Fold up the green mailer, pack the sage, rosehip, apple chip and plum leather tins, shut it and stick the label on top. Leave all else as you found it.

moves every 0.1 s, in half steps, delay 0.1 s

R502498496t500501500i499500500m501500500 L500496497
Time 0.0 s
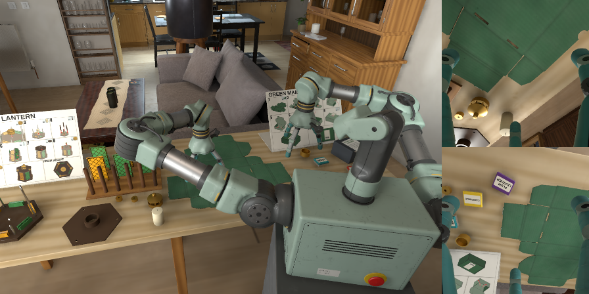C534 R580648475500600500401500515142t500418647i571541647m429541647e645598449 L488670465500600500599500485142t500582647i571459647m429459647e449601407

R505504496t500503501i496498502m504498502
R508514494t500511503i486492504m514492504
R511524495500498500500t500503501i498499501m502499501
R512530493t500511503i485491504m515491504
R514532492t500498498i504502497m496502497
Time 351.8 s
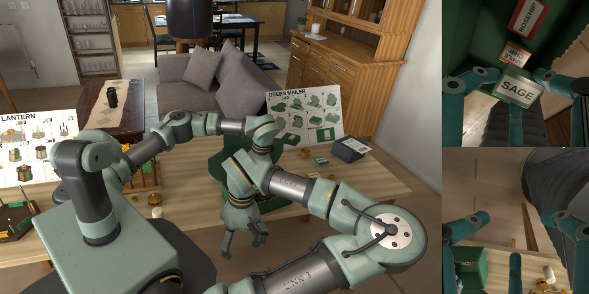C534 R517654368500600500400500508073t500455646i538522646m461522647e569592322 L536672445493600499599507487048t500534646i527486646m471484646e470616452

hold
hold
L493530508
L491564512
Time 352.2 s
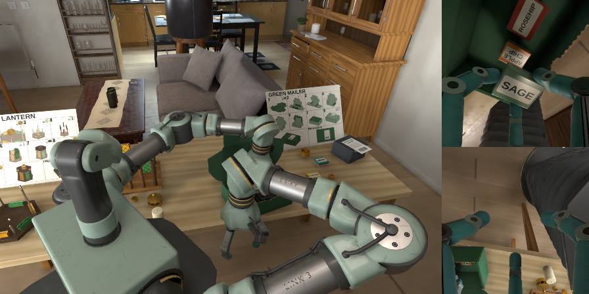C534 R517654368500600500400500508073t500455646i538522646m461522647e569592322 L536672445493600499599507487048t500534646i527486646m471484646e470618452

L491592514
L493592510
L495576504
L496554498
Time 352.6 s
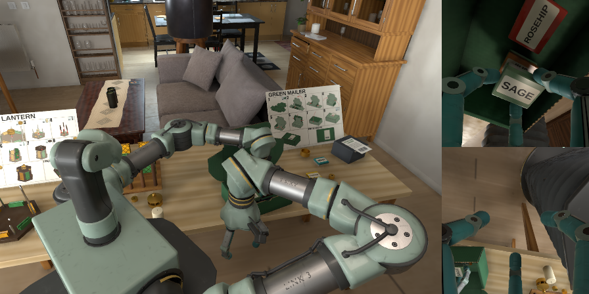C534 R517654368500600500400500508073t500455646i538522646m461522647e569592322 L535687447493600499599507487048t500534646i527486646m471484646e469626454

L498528497
Lt500493498i498501499m506507497
L497500500t500498500i499500500m502502500
Lt500501500i501500500m499500500
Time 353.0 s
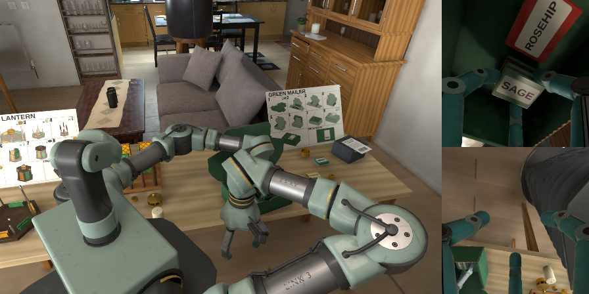C534 R517654368500600500400500508073t500455646i538522646m461522647e569592322 L535693447493600500599507487049t500534646i527485646m471484646e469631455

Lt500502500i502499500m498499500
Lt500503500i503498500m497499500
Lt500504500i504498500m497498500
Lt500505500i507496500m496497500
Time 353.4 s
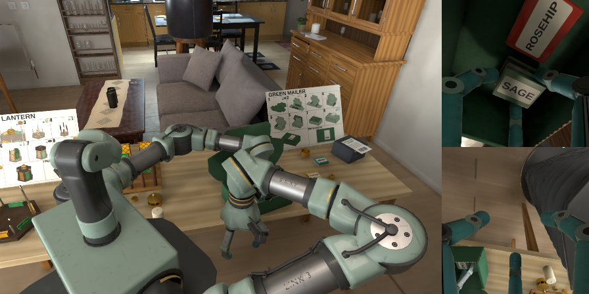C534 R517654368500600500400500508073t500455646i538522646m461522647e569592322 L535693447493600499599507487054t500537646i529484646m469483646e469631455

Lm496497500
Li504497500
hold
hold
hold
